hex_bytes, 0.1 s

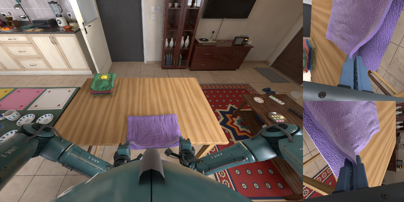R 166 597 287, 7 53 85, -1 -85 53, 3. L -128 597 265, -3 52 85, 2 85 -52, 3. Base. Head 0 45. Camera 1430, 0 71 71, 100 0 0

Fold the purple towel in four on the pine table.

7FD7E07F57E07F97F7FF280281E7F88247F880AFF9800800800800800
